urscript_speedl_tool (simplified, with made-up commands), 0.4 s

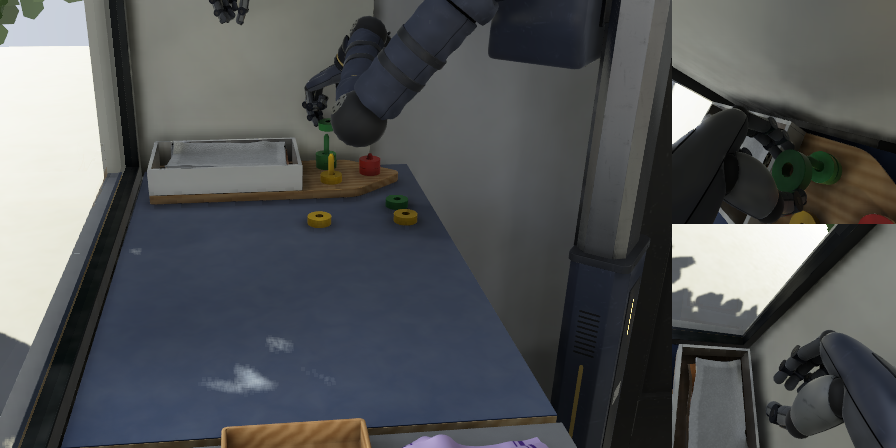R -202 251 1588, 0 100 0, -90 0 44, 20, tips 15 29 124, 21 64 125, 4 65 125, -13 65 121, -28 66 109. L -12 478 1651, 0 100 -1, 84 -1 -55, 40, tips 15 -17 125, 24 -72 126, 6 -72 126, -9 -40 64, -21 -40 58. Base. Camera 1544, 0 40 92, 100 -1 0

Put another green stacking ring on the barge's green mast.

right: speedl(in_tool([0.000, 0.000, 0.000, 0.00, 0.00, 0.00]), a=5)
right: rq_move(202)
right: set_thumb([0.000, 0.000, 0.000])
right: set_index([0.000, 0.000, 0.000])
right: set_middle([0.000, 0.000, 0.000])
right: set_ring([0.000, 0.000, 0.000])
right: set_little([0.000, 0.000, 0.000])
left: speedl(in_tool([0.025, -0.029, 0.005, -0.01, 0.00, 0.02]), a=5)
left: rq_move(153)
left: set_thumb([0.000, 0.000, 0.000])
left: set_index([0.000, 0.000, 0.000])
left: set_middle([0.000, -0.004, -0.001])
left: set_ring([0.000, 0.000, 0.000])
left: set_little([-0.001, 0.000, 0.004])
set_base([0.000, 0.000, 0.000])
